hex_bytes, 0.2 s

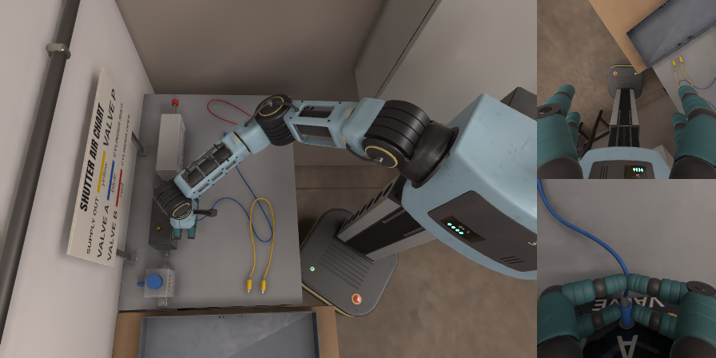R -170 958 229, 2 100 0, -4 0 -100, 0, tips 19 -5 107, 19 6 107, -19 11 107, -19 -13 107. L 252 481 -128, 0 100 0, -83 0 56, 112, tips 19 66 131, 19 -66 131, -19 -66 131, -19 66 131. Base. Camera 1847, 6 93 36, 100 -6 0

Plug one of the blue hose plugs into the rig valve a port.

8067FE806800800800D0A80077C82F8008B384780088784480077984380380C801800800800000800800800800800800800800800800800800800800800
